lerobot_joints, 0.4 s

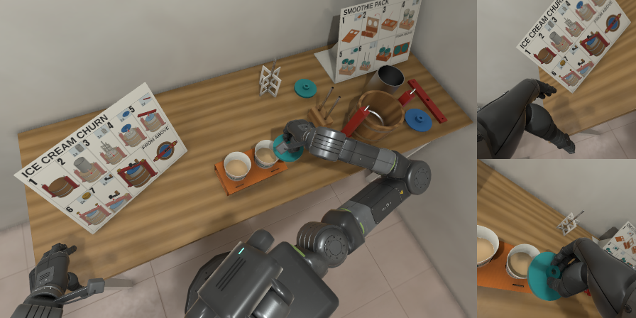R joints 121 97 -76 142 -99 101 -114, 321 -386 191, 0 0 -100, 89 -46 0, 19, tips 15 29 124, 21 64 126, 3 61 125, -13 56 122, -27 58 109. L joints 97 81 -56 136 86 -86 45, 378 282 196, 0 0 -100, -99 17 0, 96, tips 15 12 123, 21 -104 125, 4 -106 125, -13 -107 121, -28 -104 102. Torso joints 190. Base. Camera 139 39 949, 29 -32 -90, -62 -78 8
{"right_j1.pos": 120.9, "right_j2.pos": 97.0, "right_j3.pos": -76.4, "right_j4.pos": 141.7, "right_j5.pos": -99.0, "right_j6.pos": 101.4, "right_j7.pos": -113.8, "right_grip.pos": 19, "right_thumb_x.pos": 14.9, "right_thumb_y.pos": 28.6, "right_thumb_z.pos": 124.2, "right_index_x.pos": 20.9, "right_index_y.pos": 63.5, "right_index_z.pos": 126.0, "right_middle_x.pos": 3.4, "right_middle_y.pos": 61.2, "right_middle_z.pos": 125.0, "right_ring_x.pos": -12.5, "right_ring_y.pos": 56.4, "right_ring_z.pos": 121.7, "right_little_x.pos": -27.4, "right_little_y.pos": 57.9, "right_little_z.pos": 109.3, "left_j1.pos": 97.2, "left_j2.pos": 81.2, "left_j3.pos": -56.3, "left_j4.pos": 136.1, "left_j5.pos": 86.5, "left_j6.pos": -86.4, "left_j7.pos": 45.3, "left_grip.pos": 100, "left_thumb_x.pos": 15.0, "left_thumb_y.pos": 12.2, "left_thumb_z.pos": 122.9, "left_index_x.pos": 21.2, "left_index_y.pos": -104.2, "left_index_z.pos": 124.8, "left_middle_x.pos": 4.2, "left_middle_y.pos": -106.5, "left_middle_z.pos": 125.4, "left_ring_x.pos": -12.7, "left_ring_y.pos": -107.0, "left_ring_z.pos": 121.2, "left_little_x.pos": -27.7, "left_little_y.pos": -104.2, "left_little_z.pos": 102.3, "t1.pos": 189.6, "forward.pos": 0.0, "left.pos": 0.0, "turn_left.pos": 0.0}

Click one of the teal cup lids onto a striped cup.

{"right_j1.pos": 121.6, "right_j2.pos": 74.6, "right_j3.pos": -81.6, "right_j4.pos": 140.9, "right_j5.pos": -99.8, "right_j6.pos": 101.7, "right_j7.pos": -97.0, "right_grip.pos": 5, "right_thumb_x.pos": 17.7, "right_thumb_y.pos": 45.4, "right_thumb_z.pos": 119.3, "right_index_x.pos": 20.4, "right_index_y.pos": 51.1, "right_index_z.pos": 122.0, "right_middle_x.pos": 4.6, "right_middle_y.pos": 55.6, "right_middle_z.pos": 123.0, "right_ring_x.pos": -12.5, "right_ring_y.pos": 56.8, "right_ring_z.pos": 121.7, "right_little_x.pos": -27.5, "right_little_y.pos": 58.3, "right_little_z.pos": 109.3, "left_j1.pos": 97.0, "left_j2.pos": 81.2, "left_j3.pos": -56.3, "left_j4.pos": 136.1, "left_j5.pos": 86.4, "left_j6.pos": -86.2, "left_j7.pos": 45.3, "left_grip.pos": 100, "left_thumb_x.pos": 15.5, "left_thumb_y.pos": 12.3, "left_thumb_z.pos": 123.4, "left_index_x.pos": 21.2, "left_index_y.pos": -105.7, "left_index_z.pos": 124.6, "left_middle_x.pos": 4.2, "left_middle_y.pos": -106.3, "left_middle_z.pos": 124.9, "left_ring_x.pos": -12.6, "left_ring_y.pos": -106.8, "left_ring_z.pos": 121.2, "left_little_x.pos": -27.7, "left_little_y.pos": -104.2, "left_little_z.pos": 102.5, "t1.pos": 190.0, "forward.pos": 0.0, "left.pos": -0.1, "turn_left.pos": 0.0}
